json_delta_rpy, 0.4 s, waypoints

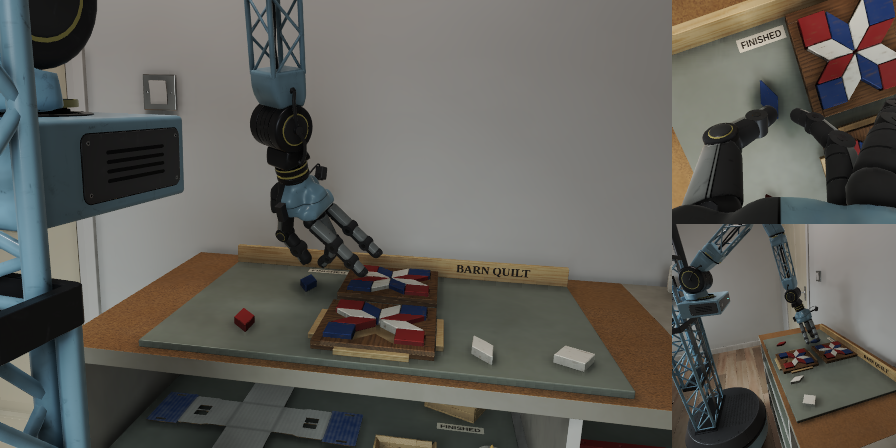R 689 -83 86, 37 -10 -92, -24 -97 0, 17, tips 0 -21 176, 30 125 157, 0 19 178, -30 125 157. Camera -352 -446 391, 93 29 -21, 30 -95 2

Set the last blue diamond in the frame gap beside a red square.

{"arm": {"position": {"x": 23.9, "y": 18.6, "z": -26.3}, "rotation": {"roll": 0.0, "pitch": -0.1, "yaw": 3.3}, "thumb": {"thumb_x": 0.0, "thumb_y": -0.2, "thumb_z": 0.0}, "index": {"index_x": 0.0, "index_y": 0.2, "index_z": -0.2}, "middle": {"middle_x": 0.0, "middle_y": 0.3, "middle_z": 0.3}, "ring": {"ring_x": 0.0, "ring_y": -0.1, "ring_z": 0.3}}}
